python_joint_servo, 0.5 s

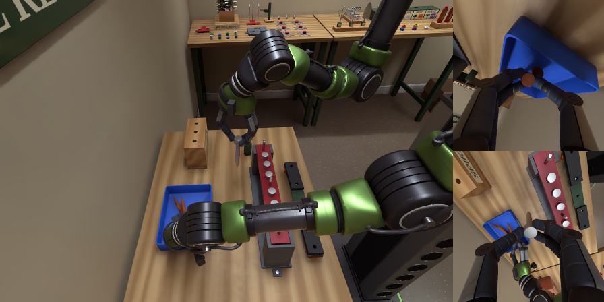R joints -31 8 113 -30 -93 -138, 494 -41 254, 0 0 -100, -94 35 0, 12, tips 0 -14 145, 12 14 146, -12 15 146. L joints -1 18 62 20 -44 -150, 629 98 64, 1 -62 -78, 90 35 -26, 12, tips 0 16 145, 12 -14 146, -12 -12 145. Torso joints 809. Base. Camera 513 455 684, 2 -72 -69, -100 1 -3
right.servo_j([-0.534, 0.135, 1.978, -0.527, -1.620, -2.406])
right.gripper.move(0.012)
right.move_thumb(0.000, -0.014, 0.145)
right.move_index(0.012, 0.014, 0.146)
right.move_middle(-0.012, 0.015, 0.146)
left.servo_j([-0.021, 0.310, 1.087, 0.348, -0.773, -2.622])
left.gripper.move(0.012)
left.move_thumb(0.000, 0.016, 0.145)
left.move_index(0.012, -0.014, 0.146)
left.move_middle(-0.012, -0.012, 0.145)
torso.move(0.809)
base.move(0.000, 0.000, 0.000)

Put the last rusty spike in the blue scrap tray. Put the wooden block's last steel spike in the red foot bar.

right.servo_j([-0.534, 0.136, 1.979, -0.527, -1.621, -2.407])
right.gripper.move(0.000)
right.move_thumb(0.000, -0.002, 0.140)
right.move_index(0.012, 0.005, 0.142)
right.move_middle(-0.012, 0.005, 0.142)
left.servo_j([-0.012, 0.317, 1.054, 0.358, -0.749, -2.645])
left.gripper.move(0.000)
left.move_thumb(0.000, 0.003, 0.140)
left.move_index(0.012, -0.003, 0.142)
left.move_middle(-0.012, -0.004, 0.142)
base.move(0.000, 0.000, 0.001)
